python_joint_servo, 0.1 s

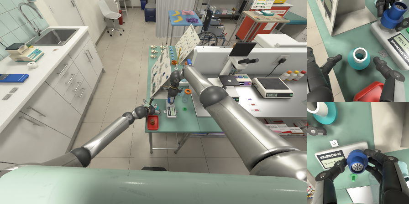R joints 64 0 -39 19 -72 -53 94, 664 -117 65, -2 0 -100, 99 -11 -2, 49, tips 0 -34 145, 23 24 146, 0 33 147, -23 23 145. L joints 17 18 -43 88 -14 -42 124, 605 14 28, 61 -35 -71, -49 -87 1, 79, tips 0 49 145, 23 -103 129, 0 -48 147, -23 -103 129. Torso joints 893. Base. Camera 129 3 760, 59 2 -81, 4 -100 0
right.servo_j([1.115, 0.004, -0.679, 0.323, -1.259, -0.925, 1.633])
right.gripper.move(0.049)
right.move_thumb(0.000, -0.034, 0.145)
right.move_index(0.023, 0.024, 0.146)
right.move_middle(0.000, 0.033, 0.147)
right.move_ring(-0.023, 0.023, 0.145)
left.servo_j([0.288, 0.320, -0.751, 1.535, -0.240, -0.738, 2.170])
left.gripper.move(0.079)
left.move_thumb(0.000, 0.049, 0.145)
left.move_index(0.023, -0.103, 0.129)
left.move_middle(0.000, -0.048, 0.147)
left.move_ring(-0.023, -0.103, 0.129)
torso.move(0.893)
base.move(0.000, 0.000, 0.000)

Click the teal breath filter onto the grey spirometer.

right.servo_j([1.127, 0.003, -0.724, 0.316, -1.261, -0.887, 1.362])
right.gripper.move(0.058)
right.move_thumb(0.000, -0.039, 0.145)
right.move_index(0.023, 0.034, 0.146)
right.move_middle(0.000, 0.039, 0.147)
right.move_ring(-0.023, 0.032, 0.146)
left.gripper.move(0.080)
left.move_thumb(0.000, 0.050, 0.145)
